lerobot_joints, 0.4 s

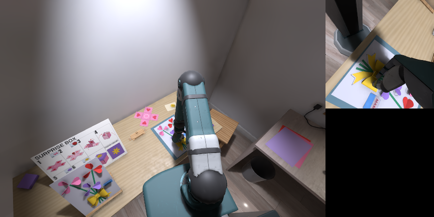R joints 12 63 115 2 -115, 414 -112 32, 14 -59 -80, -18 78 -60, 2, tips 15 34 124, 16 59 126, 7 44 74. Torso joints 818. Base. Camera 12 152 962, 61 -17 -78, -28 -96 0
{"j1.pos": 11.8, "j2.pos": 63.1, "j3.pos": 114.7, "j4.pos": 2.3, "j5.pos": -114.9, "grip.pos": 2, "thumb_x.pos": 15.1, "thumb_y.pos": 34.1, "thumb_z.pos": 124.1, "index_x.pos": 15.7, "index_y.pos": 59.0, "index_z.pos": 125.6, "middle_x.pos": 6.5, "middle_y.pos": 43.7, "middle_z.pos": 74.2, "t1.pos": 817.9, "forward.pos": 0.0, "left.pos": 0.0, "turn_left.pos": 0.0}

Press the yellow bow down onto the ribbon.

{"j1.pos": 11.8, "j2.pos": 63.6, "j3.pos": 113.8, "j4.pos": 2.7, "j5.pos": -114.9, "grip.pos": 11, "thumb_x.pos": 15.1, "thumb_y.pos": 34.0, "thumb_z.pos": 124.2, "index_x.pos": 12.7, "index_y.pos": 75.0, "index_z.pos": 128.0, "middle_x.pos": 6.5, "middle_y.pos": 43.6, "middle_z.pos": 74.2, "t1.pos": 817.5, "forward.pos": 0.0, "left.pos": 0.0, "turn_left.pos": 0.0}
